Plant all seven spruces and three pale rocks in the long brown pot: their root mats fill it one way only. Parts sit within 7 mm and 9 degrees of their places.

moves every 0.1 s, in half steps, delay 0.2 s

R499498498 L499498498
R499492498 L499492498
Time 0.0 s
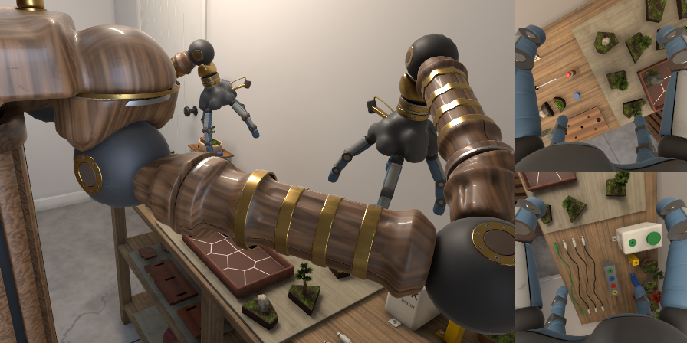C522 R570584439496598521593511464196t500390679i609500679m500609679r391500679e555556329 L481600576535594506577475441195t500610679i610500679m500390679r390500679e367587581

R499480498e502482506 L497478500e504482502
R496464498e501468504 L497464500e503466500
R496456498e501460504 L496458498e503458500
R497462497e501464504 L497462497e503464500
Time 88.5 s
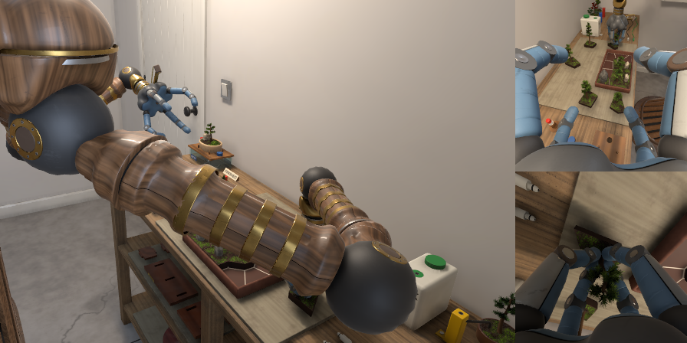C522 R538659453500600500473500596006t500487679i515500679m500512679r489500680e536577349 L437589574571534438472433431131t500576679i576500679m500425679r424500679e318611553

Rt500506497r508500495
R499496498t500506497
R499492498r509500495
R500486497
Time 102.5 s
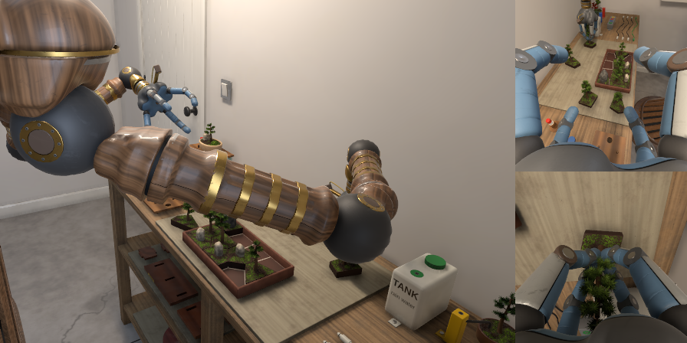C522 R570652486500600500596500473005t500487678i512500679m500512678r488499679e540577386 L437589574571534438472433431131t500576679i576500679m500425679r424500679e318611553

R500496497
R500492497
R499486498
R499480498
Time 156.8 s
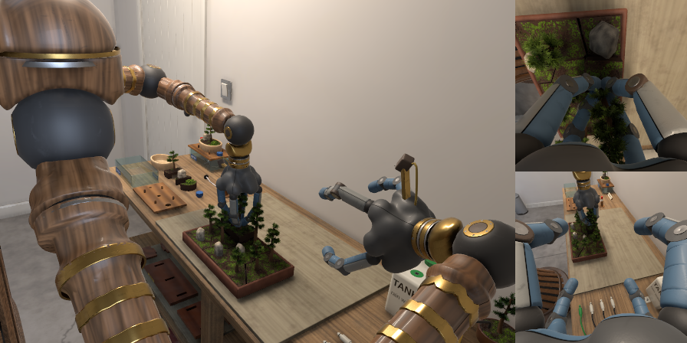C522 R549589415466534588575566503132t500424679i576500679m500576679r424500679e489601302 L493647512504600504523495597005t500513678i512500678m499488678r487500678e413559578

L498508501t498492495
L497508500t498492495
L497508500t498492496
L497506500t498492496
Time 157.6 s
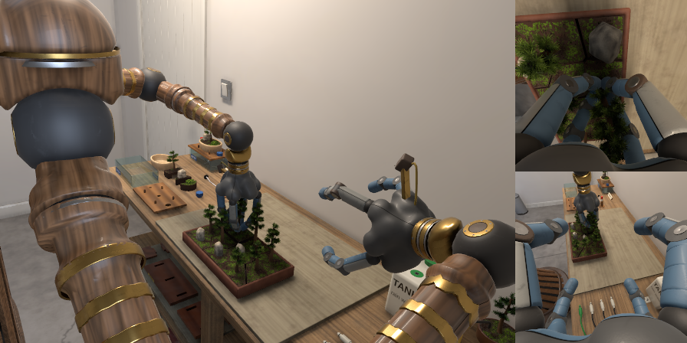C522 R549589415466534588575566503132t500424679i576500679m500576679r424500679e489601302 L493651512504600504523495597005t500513678i512500678m499488678r487500678e413562577

L497508503t498492495
L497504503t498492496
Lt498492496
Lt498492496
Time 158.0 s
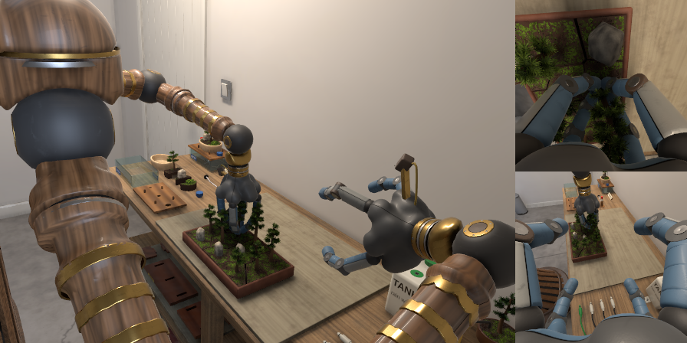C522 R549589415466534588575566503132t500424679i576500679m500576679r424500679e489601302 L493653512504600504523495597005t500512678i512500678m499488678r487500678e413563577

Lt498492496
L497502500t499494497i490500495m501509496r506500497
Lt500498499i496500498m500503498r502500499
Lt500501500i501500500m500499500r499500500
Lt500501500i501500500m500499500r499500500
Lt500502500i502500500m500498500r498500500
Lt500502500i502500500m500498500r497500500
Lt500506500i506500500m500494500r494500500
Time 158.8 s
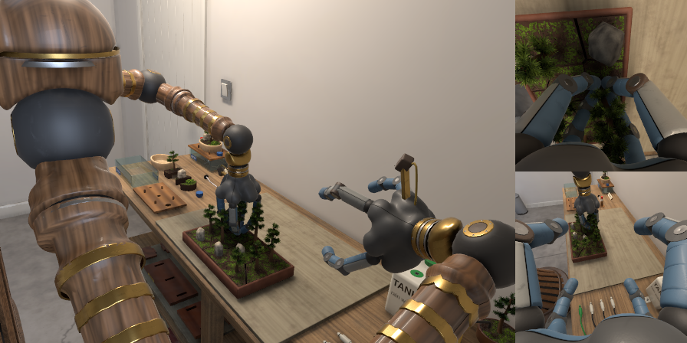C522 R549589415466534588575566503132t500424679i576500679m500576679r424500679e489601302 L493654512504600504523495597009t500514679i514500679m499486678r486500679e413564577

Lt500511500i511500500m501488500r489500500
Lt500516500i516500500m501484500r484500500
Li517500500m501486500
Li517500501m500491501
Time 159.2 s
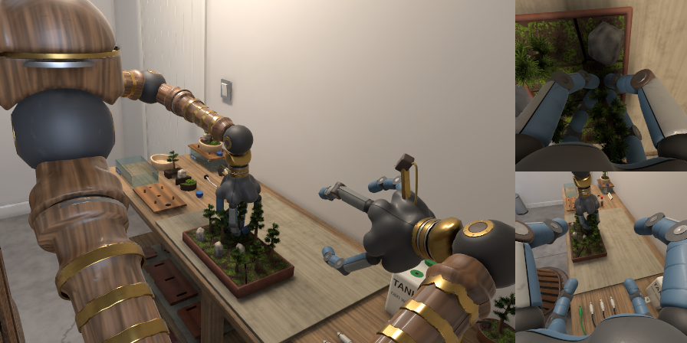C522 R549589415466534588575566503132t500424679i576500679m500576679r424500679e489601302 L493654512504600504523495597024t500522679i519500678m500479678r479500678e413564577

Li516499502
Lt500501500i515499502
L490500501i513499502
L490498501i511498502
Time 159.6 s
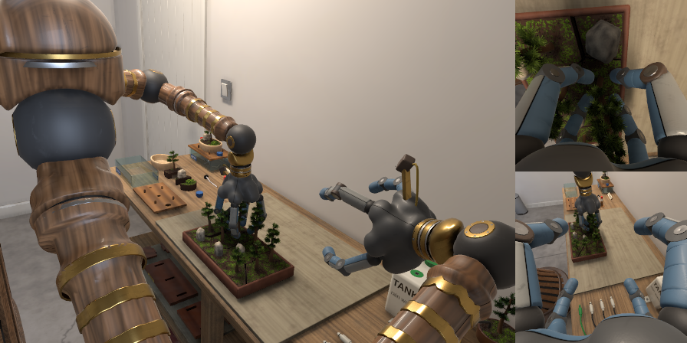C522 R549589414466534588575566503132t500424679i576500679m500576679r424500679e489601302 L494653512502600504523495597045t500532679i532501677m500468679r468500679e414563577

L493496501i508497502
L494494500499496496500
L496494498499492496500i503497502
L499492498499492496500i500498501
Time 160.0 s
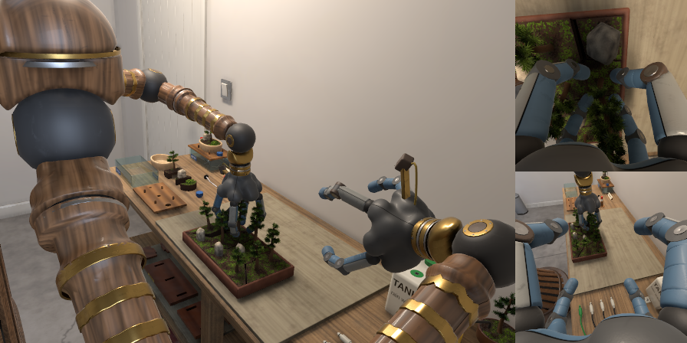C522 R549589415466534588575566503132t500424679i576500679m500576679r424500679e489601302 L493652513503600504523496597045t500533679i539501679m500468679r468500679e414563577

L500492500500494497500i498498501
L501492502502494499500i497499500
L501492502502494499500i496500500
L500492500499494498500i496501499e504492499
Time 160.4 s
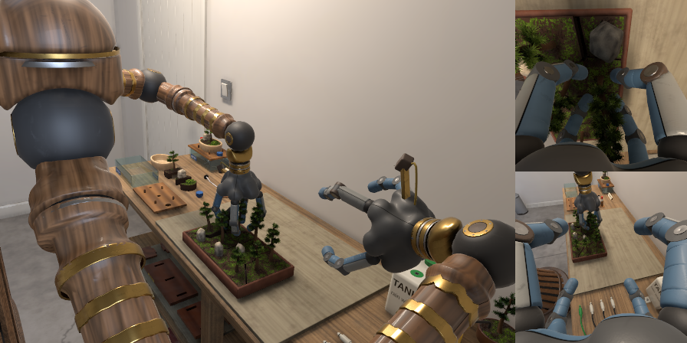C522 R549589415466534588575566503132t500424679i576500679m500576679r424500679e489601302 L494651512504600504518495598045t500533679i539498680m500468679r468500679e413563577

Li496501499e504492499
Li496501499
L497498500
hold
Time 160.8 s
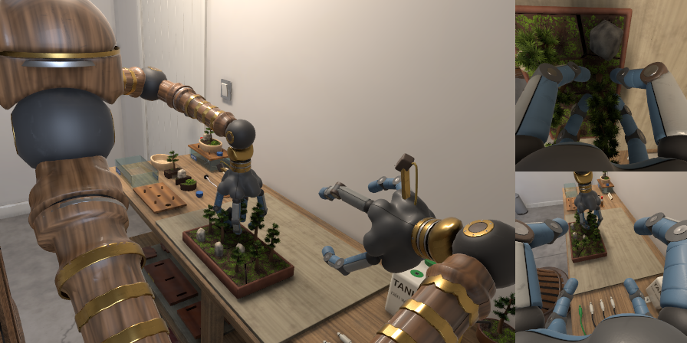C522 R549589415466534588575566503132t500424679i576500679m500576679r424500679e489601302 L494650512504600504515495599045t500533679i535499679m500468679r468500679e414561577

L498498501t500503500i503501500m500497500r497500500
L503496500t500509500i509501500m500491500r491500500
L507494499t500514500i514501500m500486500r486500500
L506494500t500514500i515500500m500485500r485500500
L501494502
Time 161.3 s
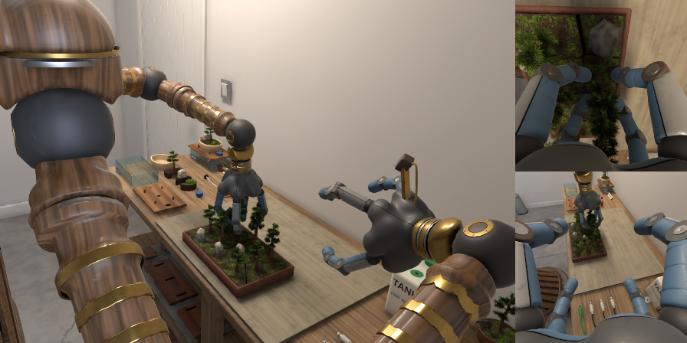C522 R549589415466534588575566503132t500424679i576500679m500576679r424500679e489601302 L495649512504600504515496599055t500538679i537500679m500463679r463500679e415561577

L501494502
L501494502
L498492501
L497492500
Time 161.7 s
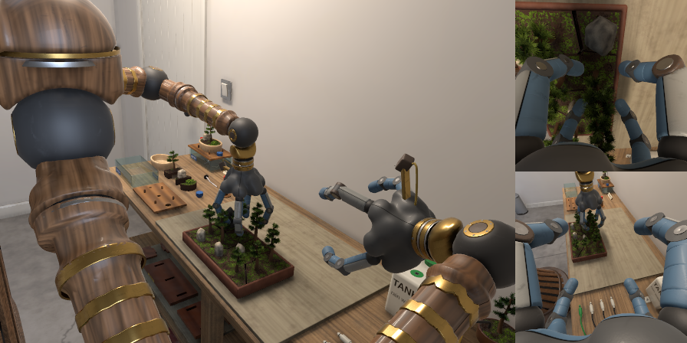C522 R549589415466534588575566503132t500424679i576500679m500576679r424500679e489601302 L496648512504600504515496599079t500549679i549500679m500451679r451500679e415561577

L497490500
L497486500
L498482501
L498476501
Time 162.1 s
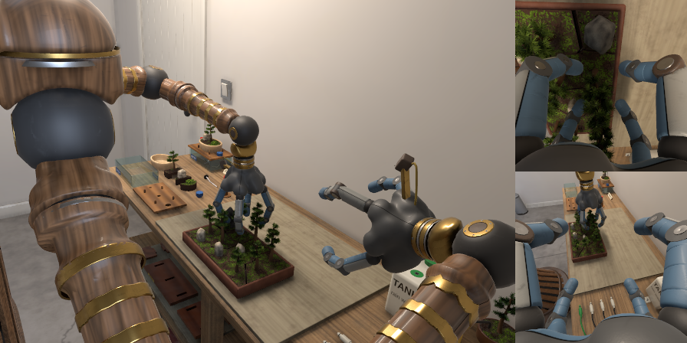C522 R549589415466534588575566503132t500424679i576500679m500576679r424500679e489601302 L497647512504600504515496599080t500550679i550500679m500450679r450500679e415560577

L497462500
L497446500
L497424500
L496406501500498500500t500503500i503500500m500497500r497500500e504448502
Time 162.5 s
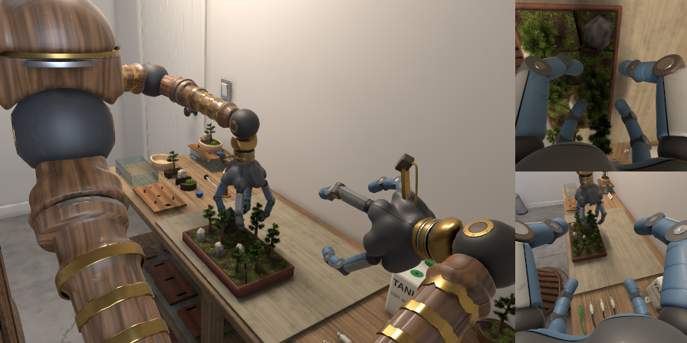C522 R549589415466534588575566503132t500424679i576500679m500576679r424500679e489601302 L497641513504600504515495599080t500550679i550500679m500450679r450500679e415557577

L496398501500494500500t500509500i508500500m500491500r491500500e501442504
Re507502502 L494398502497488497500t500514500i513500500m500486500r486500500e492448506
L489410509491472492500t500517500i517500500m500483500r483500500e470468517
L484418516484454487500t500517500i518500500m500482500r482500500
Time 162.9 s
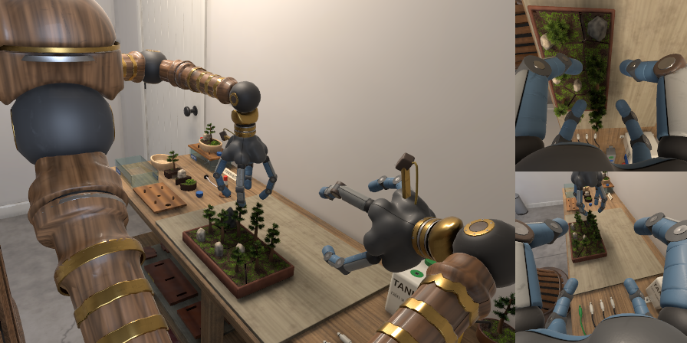C522 R549589415466534588575566503132t500424679i576500679m500576679r424500679e488601302 L497621513505600504513495599085t500553679i553500679m500448679r448500679e415546578

L477432519478446487500t500513500i514500500m500486500r486500500
L474442525477446488500
L469450529477446491500e424510525
L468458530475446492500e422514522
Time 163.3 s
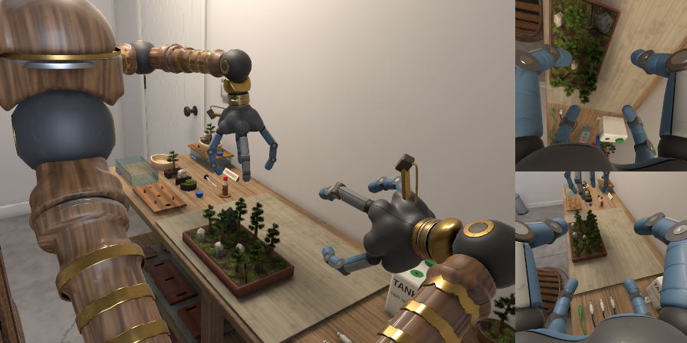C522 R549589415466534588575566503132t500424679i576500679m500576679r424500679e489602302 L494603515513599496482506598125t500573679i572500679m500428679r428500679e404542583

L466466531472446492500e416526518
L463474534472448495500
L463478539472450495500
L460484536471450496500
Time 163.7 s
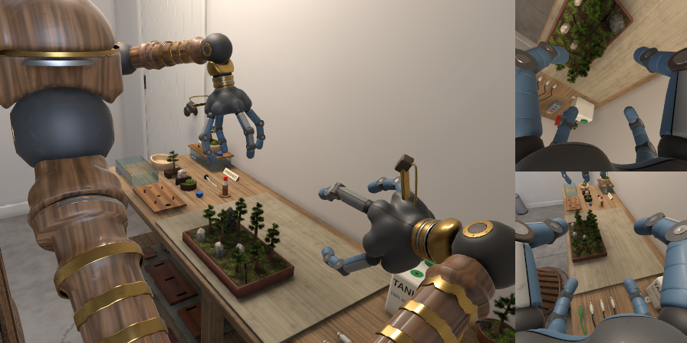C522 R549589415466534588575566503132t500424679i576500679m500576679r424500679e489601302 L488594521524596485445526579131t500576679i575500679m500425679r425500679e386545588

L460488536467450499500e413546500
L461492538466452500500e417544494
L463496537466452500500e416548490
L462498535464452501500e419552485
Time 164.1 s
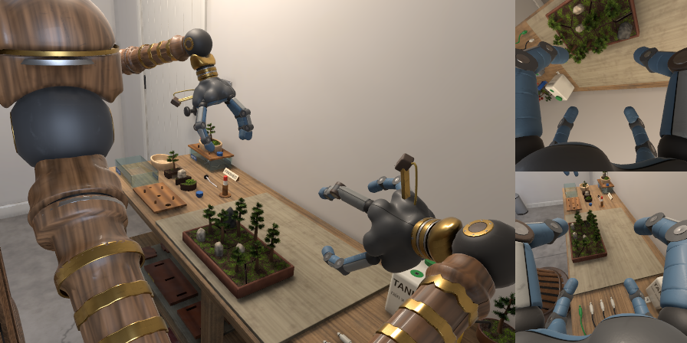C522 R549589415466534588575566503132t500424679i576500679m500576679r424500679e489601302 L480589529534591475421542544132t500576679i575500679m500424679r425500679e366554590

L462498535463456503500e425554480
L463500537461456504500e430550476
L463502537460456505500e430548473
L462502535460458508500
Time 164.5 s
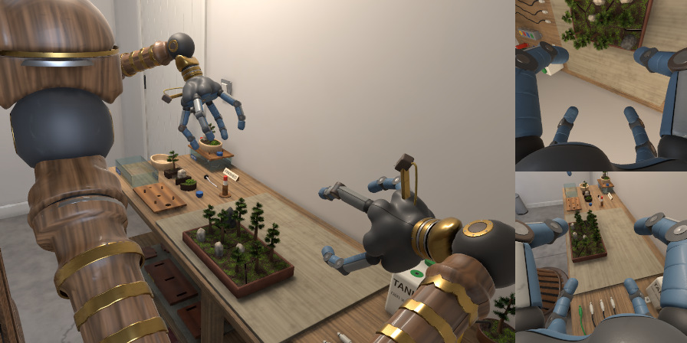C522 R549589415466534588575566503132t500424679i576500679m500576679r424500679e489601302 L473589537544583466412547499132t500576679i575500679m500424679r425500679e346566587

L462500535460460508500
L462500535457462508500
L460502536455464509500
L460502536455464512500e450530466
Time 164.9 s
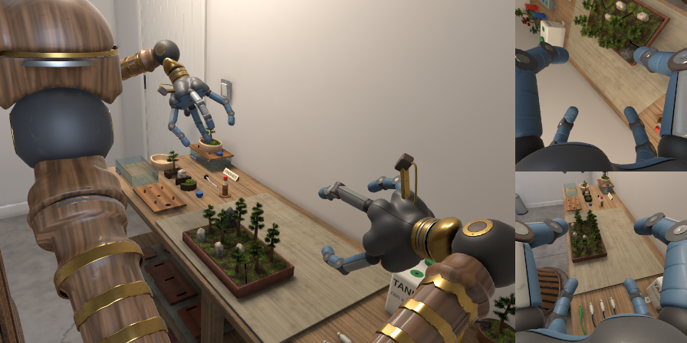C522 R549589415466534588575566503132t500424679i576500679m500576679r424500679e489601302 L465589545553573457417535456132t500576679i575500679m500424679r424500679e331576580

L461502538453466513500e453520469
L461500538453468513500e460524468
L460500539453470513500e463526468
L455502540452472514500
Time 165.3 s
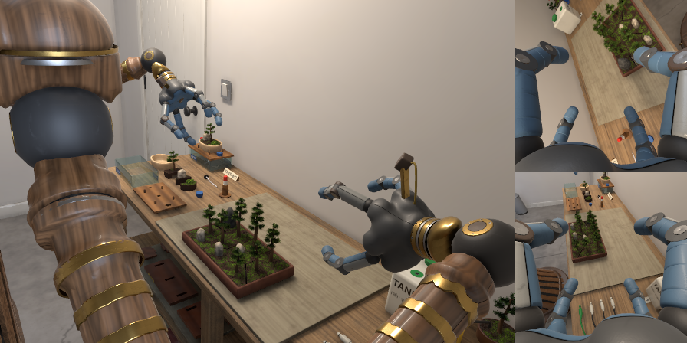C522 R549589415466534588575566503132t500424679i576500679m500576679r424500679e489601302 L457589553561561449432507427132t500576679i575500679m500424679r424500679e319584572

L454502542450474516500
L454502544450474516500
L452502546452478517500
L454500544456482516500e476498484
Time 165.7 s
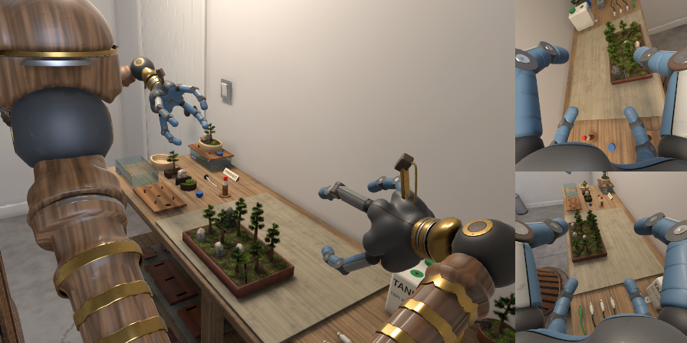C522 R549589415466534588575566503132t500424679i576500679m500576679r424500679e489601302 L447588564567546443454465418132t500576679i575500679m500424679r424500679e308591562

L461500538466486513500e481494490
L469500529475490508500e488494495
L483500514485496504500e496498498
hold
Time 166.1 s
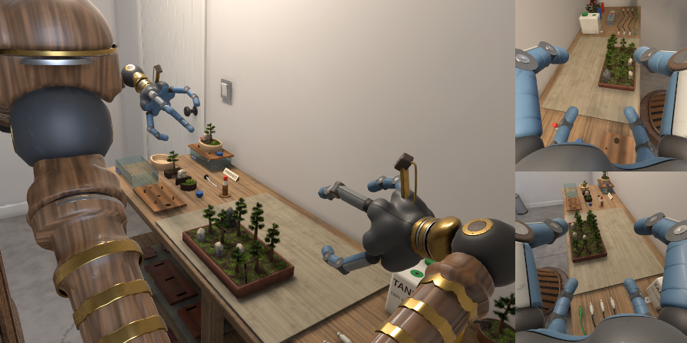C522 R549589415466534588575566503132t500424679i576500679m500576679r424500679e489601302 L438588572571536439469439427132t500576679i575500679m500424679r424500679e304590560

hold
hold
hold
hold
